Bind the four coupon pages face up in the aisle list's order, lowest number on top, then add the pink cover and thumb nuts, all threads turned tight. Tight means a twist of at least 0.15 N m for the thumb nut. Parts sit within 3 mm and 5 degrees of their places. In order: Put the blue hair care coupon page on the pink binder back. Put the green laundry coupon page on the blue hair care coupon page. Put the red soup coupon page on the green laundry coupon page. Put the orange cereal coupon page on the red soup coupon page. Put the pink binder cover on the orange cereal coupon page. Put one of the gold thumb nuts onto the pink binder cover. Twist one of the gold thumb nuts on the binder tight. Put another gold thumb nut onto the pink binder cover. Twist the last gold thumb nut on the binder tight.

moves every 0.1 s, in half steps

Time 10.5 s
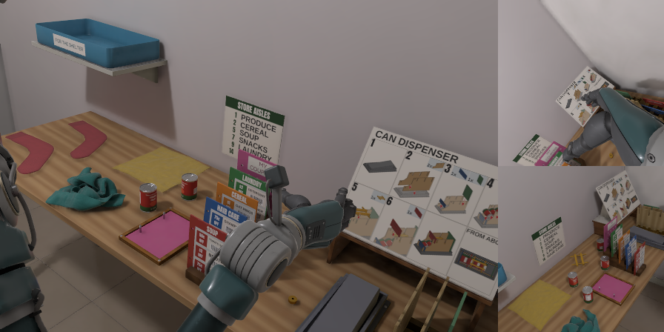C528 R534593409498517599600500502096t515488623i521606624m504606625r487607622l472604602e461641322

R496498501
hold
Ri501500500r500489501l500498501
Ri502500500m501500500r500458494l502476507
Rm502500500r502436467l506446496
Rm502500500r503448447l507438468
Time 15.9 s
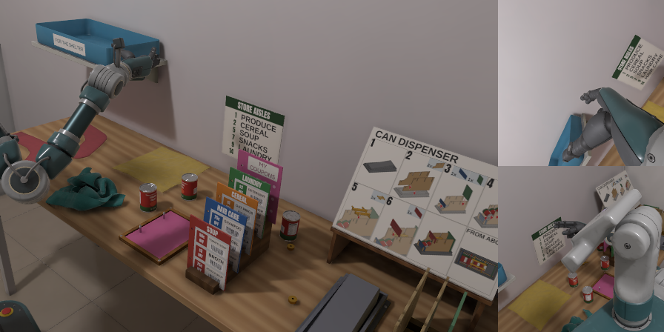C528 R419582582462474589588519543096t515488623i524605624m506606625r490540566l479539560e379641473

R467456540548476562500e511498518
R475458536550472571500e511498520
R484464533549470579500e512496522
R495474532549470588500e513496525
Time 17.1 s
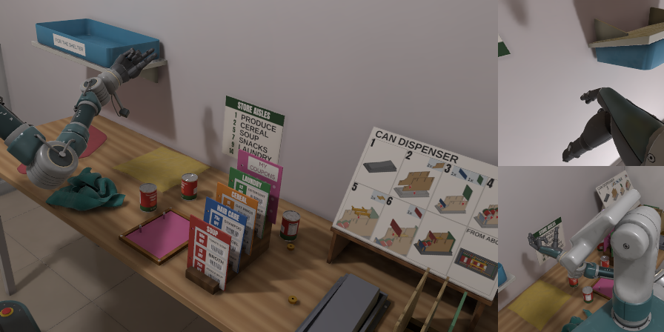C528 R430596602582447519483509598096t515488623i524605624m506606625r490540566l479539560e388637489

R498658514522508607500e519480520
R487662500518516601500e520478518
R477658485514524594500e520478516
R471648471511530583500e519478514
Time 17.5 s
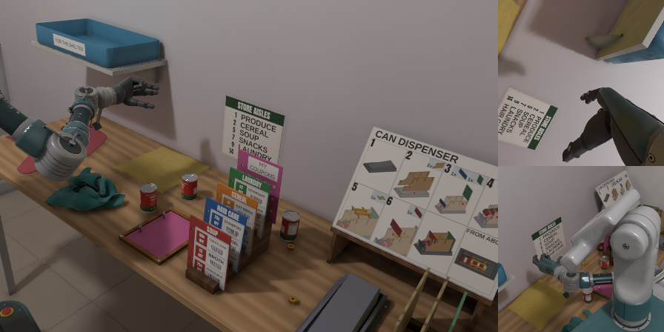C528 R429633602599516507495485599096t515488623i524605624m506606625r490540566l479539560e392633493

R467634457506536571500e517478513
R465618448503540559500e515478513
R465602442500542550500e513480512
R468586438497540539500e512484510
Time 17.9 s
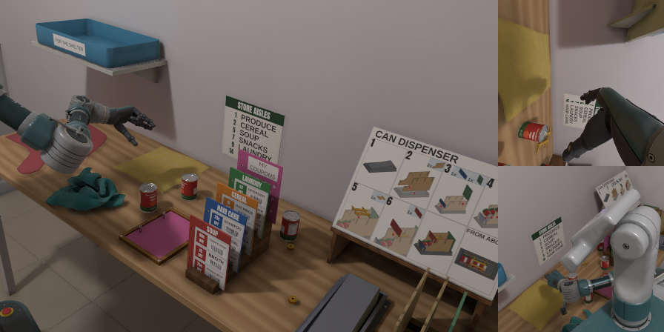C528 R422661591580557483529487595096t515488623i524605624m506606625r490540566l479539560e395628496

R472570440495538530500e510486507
R477552445495534524500e508486507
R480538454495528517500e507488506
R486528464495520511500e505492504
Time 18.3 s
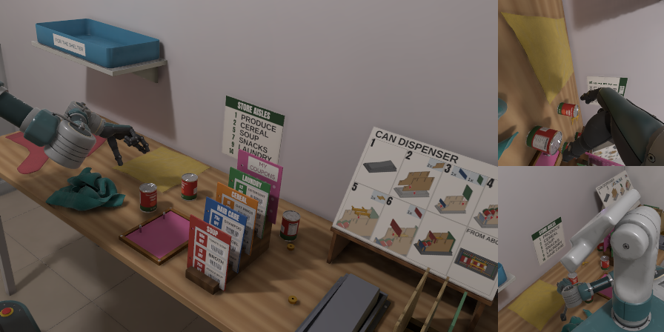C528 R417674579562570464553497585096t515488623i524605624m506606625r490540566l479539560e397626497

R488518476496514505500e503496503
R493508488498508501500e501496502
R495502496
hold
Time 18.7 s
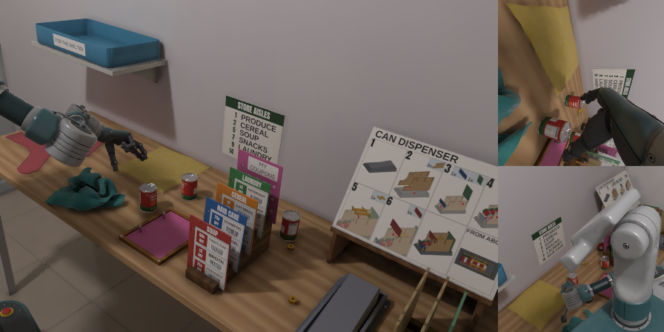C528 R415677575557570458559500581096t515488623i524605624m506606625r490540566l479539560e398625498

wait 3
R496498501
R494496500
hold
R496498501
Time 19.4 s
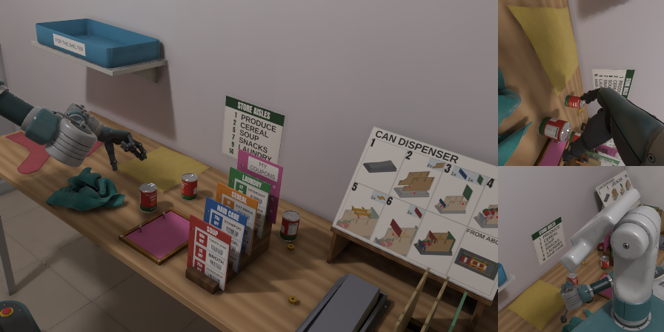C528 R415677575557570458559500581096t515488623i524605624m506606625r490540566l479539560e397625498

hold
hold
R506508495t500503501i500494501m500497500
R516518488t500509501i500488501m500491500
R532532476502502501500t500512501i500487501m500488500
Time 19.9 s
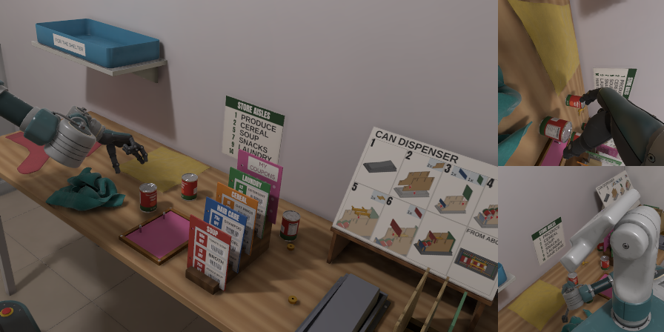C528 R417679574557570458559500581090t515494624i524596626m506601625r490540566l479539560e397625497

R545544468t500511500i500495500m500488500
R548552464t500504500i500497500m500495500
R548552464t500506500i500496500m500495500
R541548468t500507500m500495500
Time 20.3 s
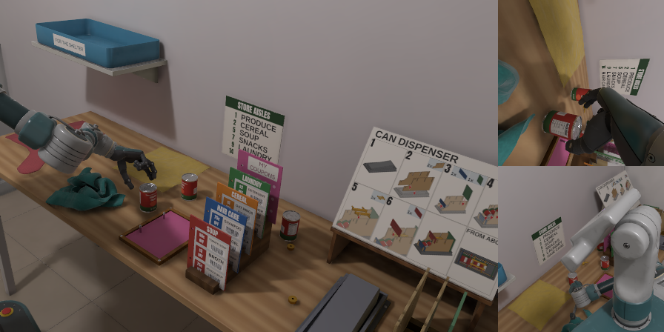C528 R428690566557571458560500580073t515503624i524590626m506591625r490540566l479539560e397625490

R533542472t500505500i500496500
R525532480t500505500i500496500m500495500e500498492
R517524486t500505500i500496500m500495500
R509514490i500496500m500495500
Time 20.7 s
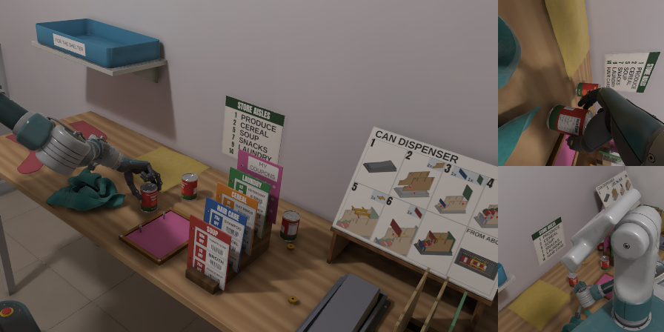C528 R434697562557571458559500580061t515509624i524585626m506585625r490540566l479539560e396625488

R504508495t500504500i500496500m500495500
R501502498t500504500i500496500m500495500
Rt500504500i500495500m500495500
Rt500499500i500495500m500495500
Rt500504500i500499500m500498500
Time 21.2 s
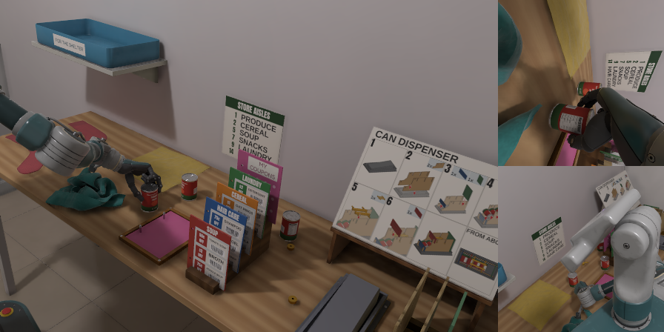C528 R434698562557571458559500580054t515511624i524581626m506579626r490540566l479539560e396626487

Rt501513499i500497500m500496499r500500497l500500498
Rt501522497i499494499m500494498l501500497
Rt501522497i499491499m500491498r500500497
R498500499i499488498m500488497r500500497l501501497
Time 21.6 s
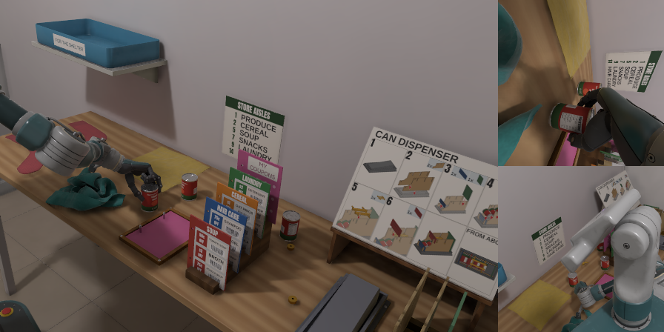C528 R434698562557571458559500580051t515514624i524581626m506580625r490540564l479539557e396626487

Rt501520497r500500497
Rr500500497l500500498
Rt502521497r500500497l500500498
hold
Ri499490499r500501497l500501498
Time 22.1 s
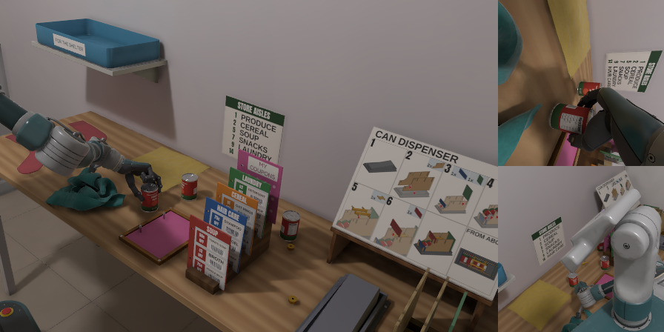C528 R434698562557571458559500580051t515514624i524580625m506579625r490540558l478541553e396626487

hold
R498498501
R499494504r500501499l500501498
R502490509
R506490521
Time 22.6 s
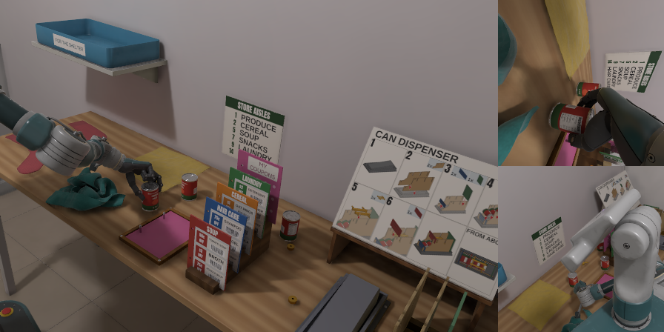C528 R435697563557571458560500580051t516514624i524580625m506579625r490541557l478542551e396626488

R510492530t501522496m500490498r500501499
R511498533
R508502528
R504506516
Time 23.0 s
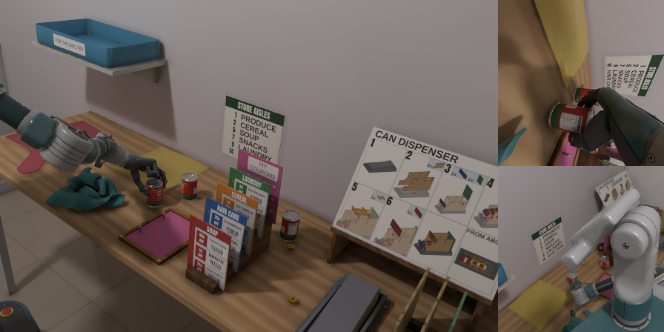C528 R437697569557571458560500580051t516514624i524580625m506579625r490542556l478542551e396627493

R501504504
hold
R496500499
hold
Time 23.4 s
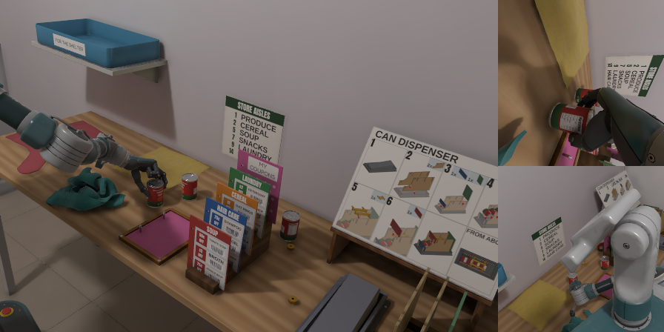C528 R438698569557571458559500580051t515514624i524580625m506579625r490542556l478542551e396627494

hold
Rt501516498i499492499m500492498r500501500
Rt500505500i500497500m500497500
Rt500499500i500501500m500501500r500499500
Rt500499500i500501500m500501500r500499500
Rt500499500i500502500m500502500
Rt500498500i500503500m500502500
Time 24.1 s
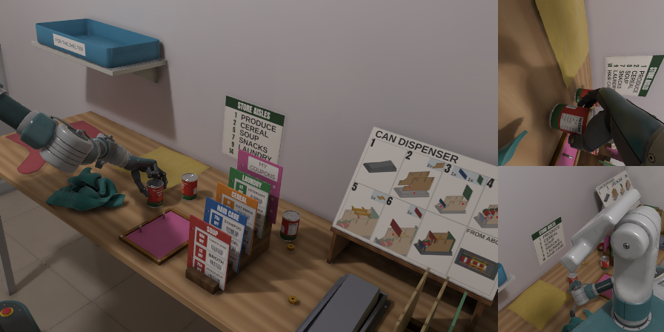C528 R437698569557571458559500580056t515511625i524582625m506581625r490542556l478542551e396627494

Rt501495500i500506500m500506500r500500501l500499501
Rt501491500i500508500m500509500r500498503
Rt500493500i500506500r500499506l500499504
Rt500496500l501499503
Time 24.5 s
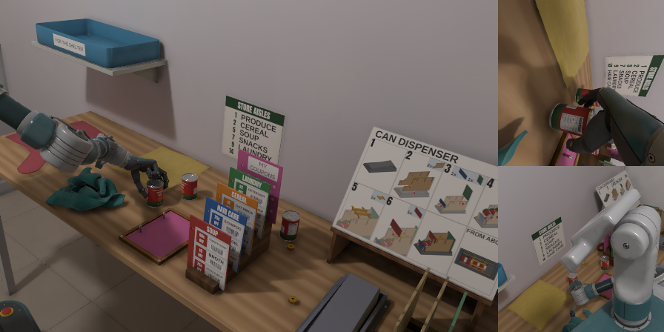C528 R438698569557571458559500580072t515503625i524590625m506590626r491540560l478540553e396627494

Rr500500503l501499506
Rr500500502
R498498501r500500502l500499504
Rl500500502
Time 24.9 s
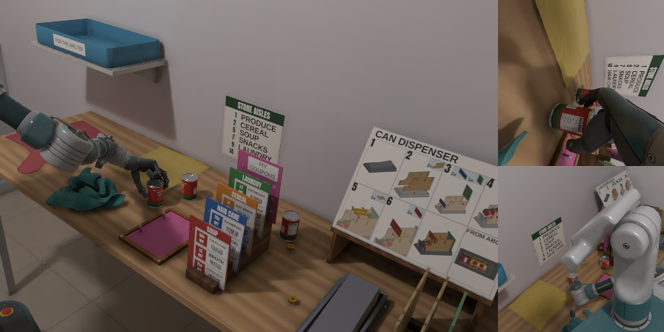C528 R437698569557571458559500580073t515503625i524590625m506590625r490540564l479539558e396627494

R496496501r500500502
R495494503r500500502
R493488504
R485476510
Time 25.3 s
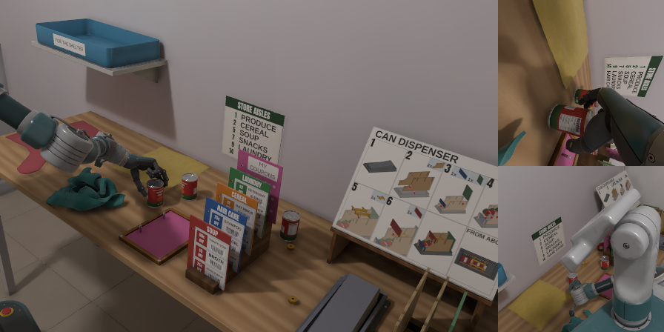C528 R437696570557571458559500580073t515503625i524590625m506590625r490540566l479539559e396627494

R477464514
R473456519e510488509
R473454519e509486511
R479462515
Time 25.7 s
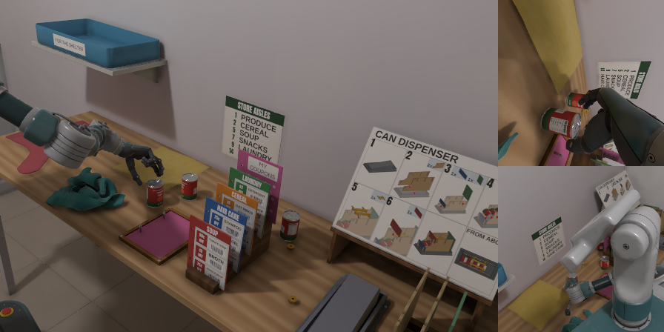C528 R432688574557571459559499580073t515503625i524590625m506590625r490540566l479539559e398625495

R483476509
R490488505
hold
hold
hold
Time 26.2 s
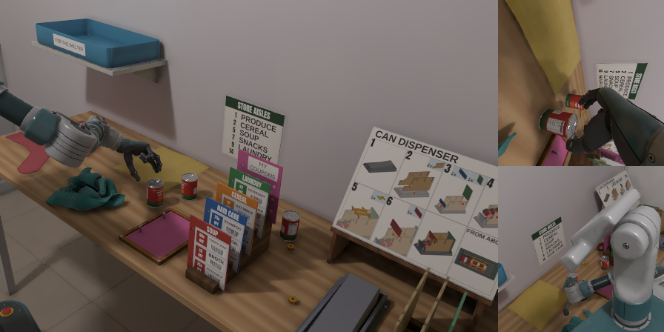C528 R430685574557571458559500580073t515503625i524590625m506590625r490540566l479539559e398624496

R503488497t500505500i500494500m500495500
R510474488498500499500t500510500i500489500m500489500
R519464472490498497500t500511500i500488500m500488500
R526464454478494496500t500511500i500488500m500488500
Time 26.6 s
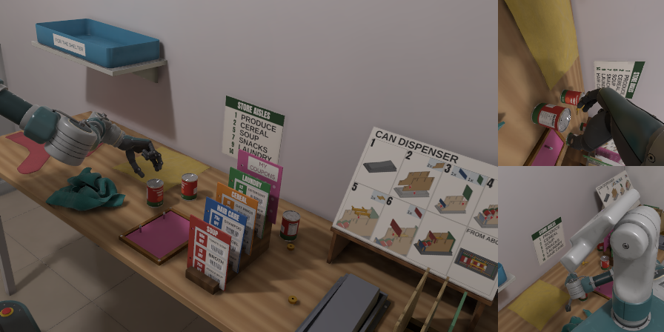C528 R434680570558568456558503581052t515512625i524579625m506579626r490540566l479539559e399622493

R533472432463490491500t500510500i500488500m500488500
R538486413450486487500t500509500i500488500m500488500e513464464
R540502399439484486500t500510500i500495500m500494500
R541510391434482484500t500502500m500499500
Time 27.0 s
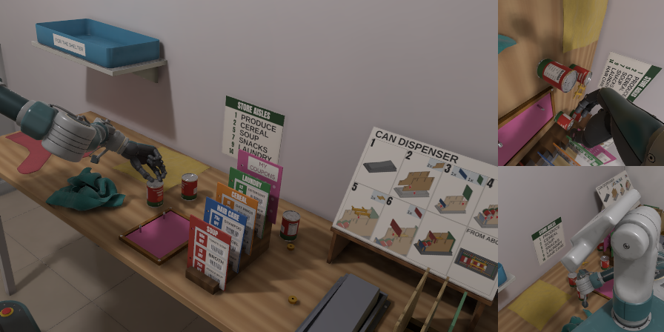C528 R443677551569542441551529581029t515524625i524568625m506568626r490540566l479539559e401615486

R541514389434482484500t500505499i500496499m500496499
R544514388438482484500t500502500i500498500m500498500
R553514393454486480500t500504499m500498499e495484459
R561514399471490477500t501511497i499496499m500496498r500500498l500500499e493486460
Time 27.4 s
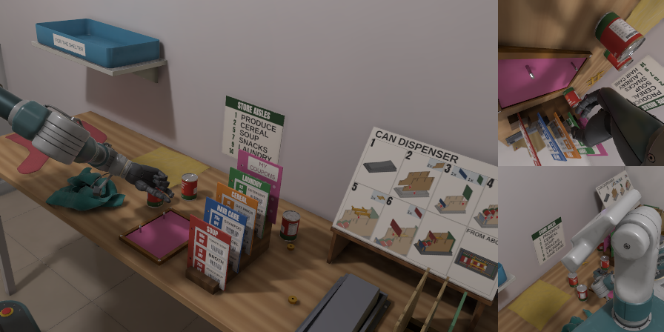C528 R454679527579507439549553570024t515527624i524566625m506566625r490540566l479539559e401612477

R577512410497494476500t500502500i500499500m500499500r499500500l500500501e491490462
R585510419518498474500t500506499i500496499m500497499r500500499l500500499e489496466
R582508428528498475500t499496502i500502501m500503502r500500501l500500501e489504474
R572506442530498478500m500502501r500500501e492506485
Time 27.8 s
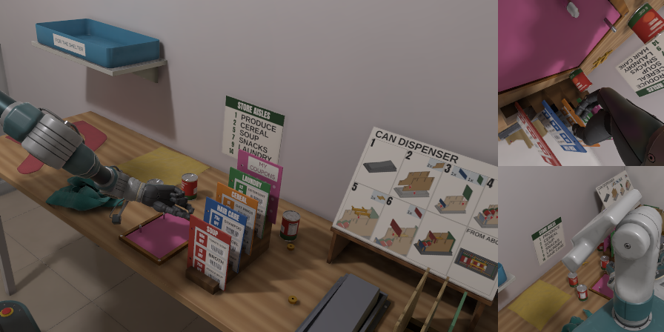C528 R472682510580500441556535575018t515531624i523564625m506564625r490540565l478539559e398611470

R549502460522500483500
R530500476514500489500t500498500
R512500489508500494500
hold
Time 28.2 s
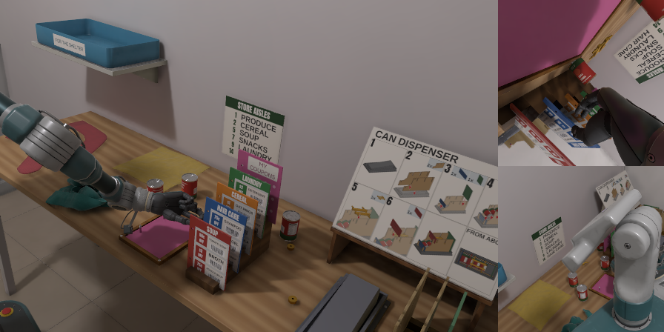C528 R478682506580500440558524578022t515528624i523565626m506566625r490540566l478539560e398612469

hold
hold
R503498497
R511498493499500502500t500503500i500497500m500497500
R519496485t500505500i500494500m500495500
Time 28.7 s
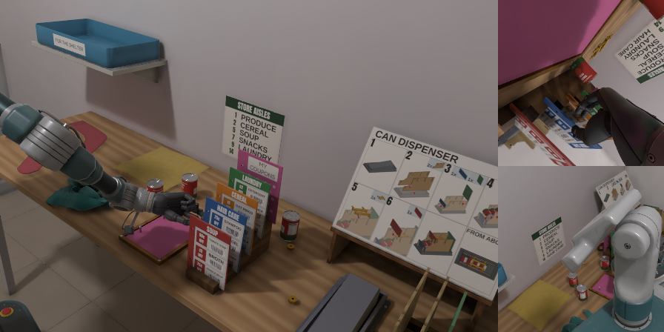C528 R480682505580500441558524578020t515529624i523564626m506564626r490540566l478539560e398612469

R525496480498500501500m500495500
R525496478t500504500i500494500m500494500
R520496481t500504500i500494500m500495500
R512496489t500504500i500494500m500494500
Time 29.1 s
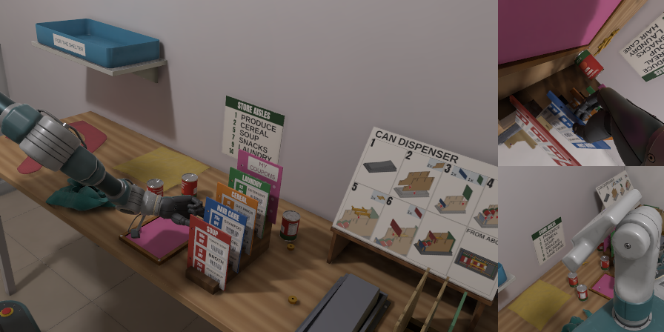C528 R486682500580500441558525578007t515534624i523556626m506557626r490540566l478539560e398611468

R504498495500498500500t500504500i500493500m500494500
R501498498t500504500m500494499
Rt500505500i500496499
Rt500503499i500496498m500499499
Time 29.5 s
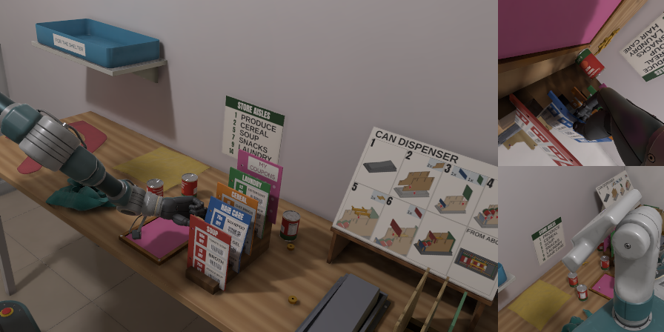C528 R486682500581500441557525578001t515536625i524552626m506552625r490540566l478539560e398611468

R496498501t501509497i499494498m500497498r500500498l501500498
R493492504t501514494i498492497m500494497r500500497
R488484507t502515494l501500497
R480472513i497491497m499493497r500500497
